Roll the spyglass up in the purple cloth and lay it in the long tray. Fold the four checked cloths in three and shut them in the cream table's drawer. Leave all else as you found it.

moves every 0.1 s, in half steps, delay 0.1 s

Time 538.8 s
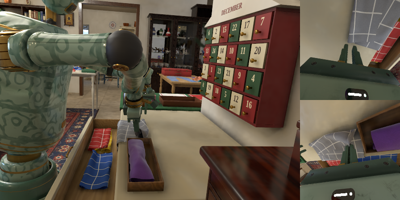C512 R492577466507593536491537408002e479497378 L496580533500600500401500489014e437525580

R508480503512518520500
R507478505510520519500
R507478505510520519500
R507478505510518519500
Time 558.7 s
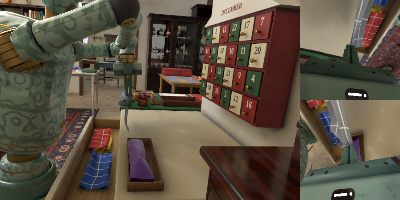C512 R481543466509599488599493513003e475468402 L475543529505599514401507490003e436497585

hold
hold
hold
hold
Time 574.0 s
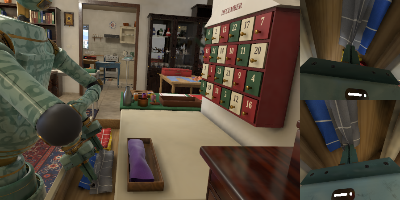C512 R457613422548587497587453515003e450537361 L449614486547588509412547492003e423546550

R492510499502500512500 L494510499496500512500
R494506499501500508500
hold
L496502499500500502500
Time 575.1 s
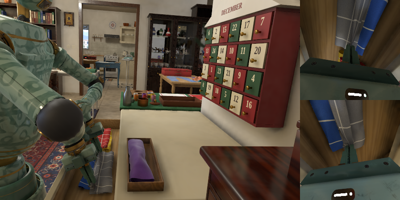C512 R456615422541591499591460513003e451535360 L449616486540592507409540491003e423545551

hold
R498500500498500500521 L496502501502500500521
hold
hold
hold
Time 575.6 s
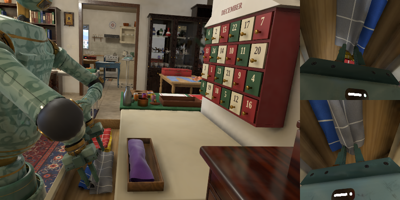C512 R456615422541591498591460514024e451535360 L449616486540592508409540491024e423545551

hold
hold
hold
hold
hold
R496502499 L496500499
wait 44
R492502499502500502500 L494500497500500502500
R488502498503500506500 L488500496497500506500
R482502498504502513500 L482500496494500511500
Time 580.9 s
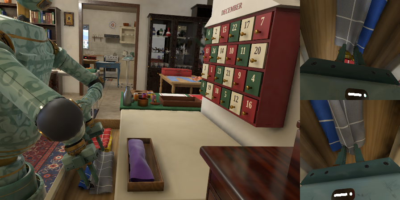C512 R455615422539592499591462513024e451534359 L448616486538592507408538491024e423545551

R476500497506502519500 L476502495494498517500
R472498496505500521500 L474500495493500519500
R470498496503500523500 L472496494495500522500
R472494496499500524500 L472492496497500524500
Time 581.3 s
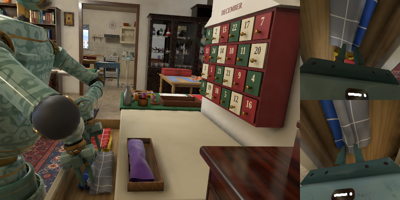C512 R451614422525597502596475511024e450532356 L443615485525597503404525489024e423543553

R478486497497500524500 L476486499497500524500
R482474498497500524500 L482474500497500522500
R486462498497500522500 L484462498497500522500
R490452499498500518500 L490452499500500518500
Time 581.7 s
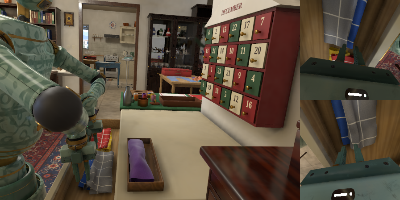C512 R447609421509600501599491511024e452525355 L440610485509600501401509489024e426538554

R492448499496500512500 L494446499500500514500
R496444499497500510500 L498442500499500510500
R500442500497500508500 L498442500499502508500
R500454500 L498456500
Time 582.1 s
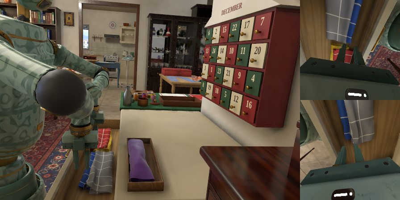C512 R447597421501600500599499511024e454516354 L440598485501600499401501489024e430529555

R498470500500500502500 L500470500502500502500
R498486500500500502500 L500486500
hold
hold
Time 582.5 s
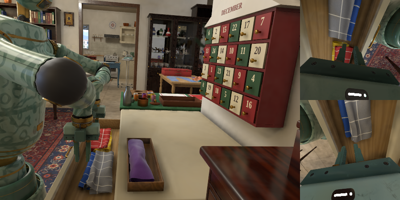C512 R447593421500600500599500511024e454513354 L440594485500600500401500489024e431526555

hold
hold
L488500502500500500476
L479498509500500502500
L463498517
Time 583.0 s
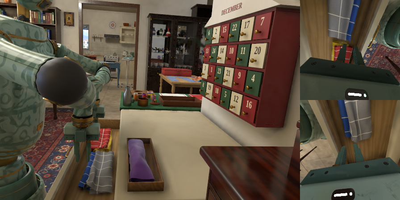C512 R448593421500600500599500511024e455513354 L438593486499600500401499489000e430526556

L452498524500500502500
L444498525499500504500
L444500527
L442506527501500504500
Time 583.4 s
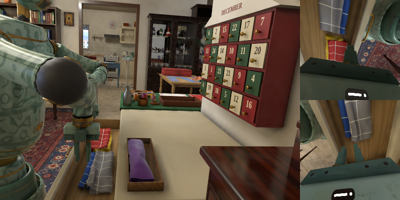C512 R448593421500600500599500511024e454513354 L428593491497600499401497489000e425526563

L440512524
L441522522499500504500
L447534519
L464544511
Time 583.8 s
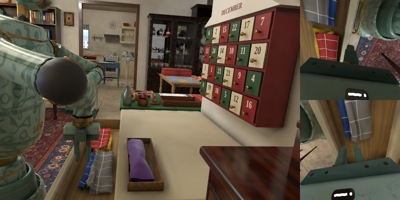C512 R447593421500600500599500511024e454513354 L417597496495600499401495489000e417530568

L481550504502500498500
L494554501503500494500
L500556500501500492500
L500546500
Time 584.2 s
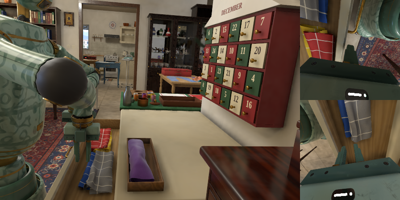C512 R448593421500600500599500511024e455513354 L416608497498600500401498489000e413536567

L500530500501500496500
L498516498
hold
hold
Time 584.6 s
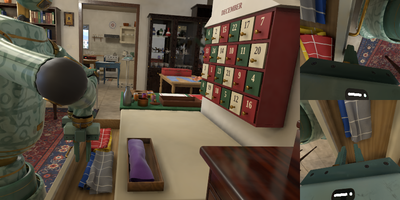C512 R448593421500600500599500511024e455513354 L416612497500600500401500489000e412539567

hold
L500500500500500498500
L506500501501500494500
L514500502502500488500
L518500502502500484500
L524500503503500480500
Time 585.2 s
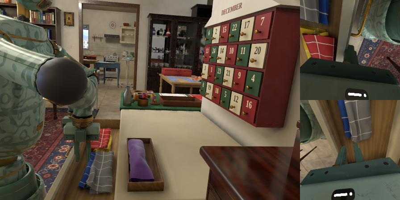C512 R447593421500600500599500511024e455513354 L418612497505600500401505488000e411539567

L528502504503500478500
L528502504505500476500
L528502504505500476500
L530500502503500476500
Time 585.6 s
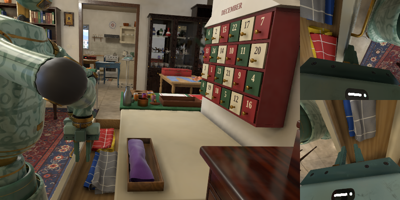C512 R447593421500600500599500511024e455513354 L423612498519598502403519489000e410540567

L530500502503500476500
L532500504503500478500
L532502504503500478500e511496495
L536502505503500476500
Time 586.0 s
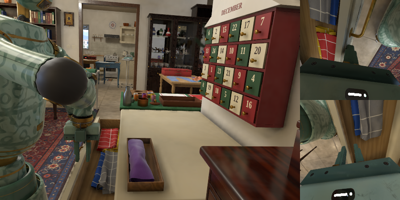C512 R447593421500600500599500511024e455513354 L431612499537593504408537489000e409542566

L536500503503500476500
L538500503503500478500
L540500503503500478500
L540500505505500478500
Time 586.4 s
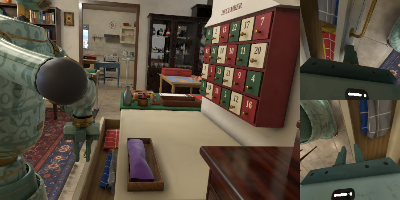C512 R447593421500600500599500511024e455513354 L440612500552585506415552490000e409544565

L540502505505500480500
L542502503502500482500
L542502503502500482500e523490491
L540502503502500482500
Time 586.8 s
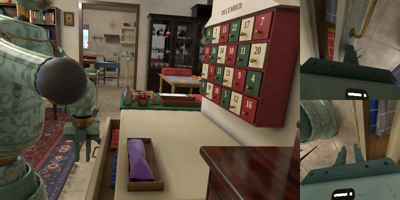C512 R447593421500600500599500511024e455513354 L449612501563577507423564491000e410544564

L540500505502500484500
L536500505502500488500
L534500504501500490500
L534500504501500492500
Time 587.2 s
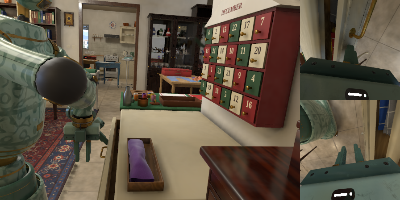C512 R447593421500600500599500511024e454513354 L457612502571570508430571492000e411544563

L532500502501500492500
L530500502501500492500
L524500503503500492500e526490489
L516500502
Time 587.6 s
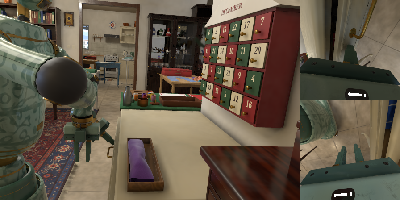C512 R447593421500600500599500511024e454513354 L464612503575566508434575492000e413543562

L510500501501500496500
L504500501
hold
hold
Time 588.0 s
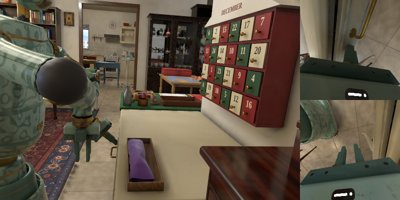C512 R447593421500600500599500511024e455513354 L466612503576565508436576492000e414543562

L500502500
L502502500
L504502501
L506502501
L508502501
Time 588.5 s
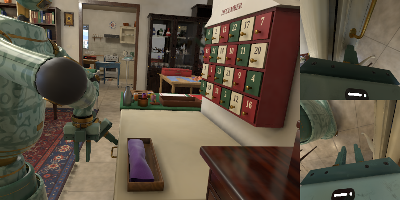C512 R447593421500600500599500511024e454513354 L467612503576564508436576492000e415543562

L510502501
L510502501
L508502501
L508502501
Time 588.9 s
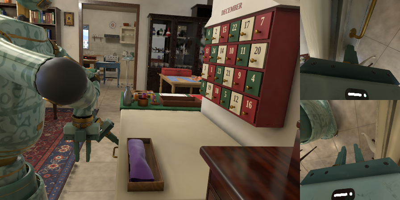C512 R447593421500600500599500511024e454513354 L470612503576564508436576492000e415542561

L508502501
L506502501
L502502500
hold
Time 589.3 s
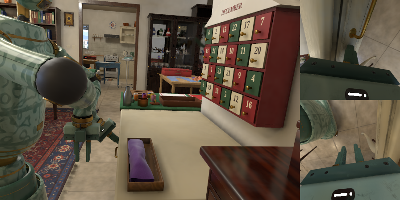C512 R447593421500600500599500511024e455513354 L472612504576565508436576492000e416542561

hold
L500502500
hold
L502502500
L502502500
L502502500
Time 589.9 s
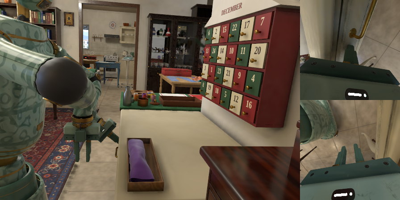C512 R447593421500600500599500511024e455513354 L472612504576565508436576492000e416542561

L504502501
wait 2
L494502499
L484500498500500500500
L462498495499500504500
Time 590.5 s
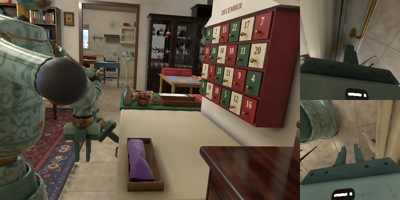C512 R448593421500600500599500511024e454513354 L472612504576565509436576492000e416542561

L446496495499500506500e498500504
L440496494499500506500e496500503
L446494497501500506500e496500503
L464496497
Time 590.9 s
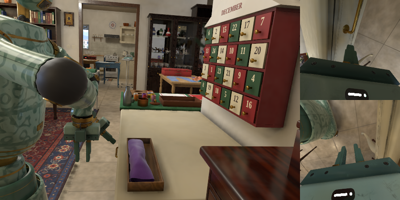C512 R448593421500600500599500511024e455513354 L460610503573568508432573492000e412543564

hold
hold
hold
R496502499500500500540 L476496499498500512540
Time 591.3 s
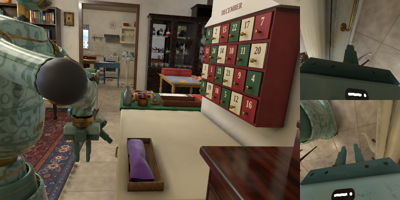C512 R448593421500600500599500511024e455513354 L459610503572568509432573492000e412543564

R496502499500500500540 L456490498497502522540
R496502499500500500535 L446482499497502526540
L447480501496500528530
L449476505498500530500
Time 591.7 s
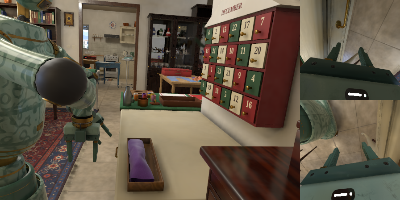C512 R447593421499600500599501511070e454513353 L449606503559580506420560491070e410540568

L453472506498500528500e512458520
L455468508496500528500
L459468509497500526500
L469474506499500520500
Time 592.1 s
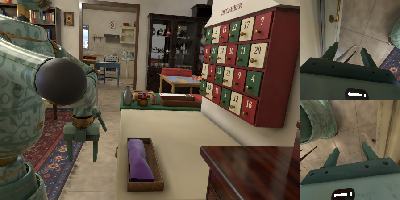C512 R447593421499600500599501511070e454513353 L441600505542590504410543490070e409532572

L479482503500500512500
L488492502
L494500501500500502500
hold
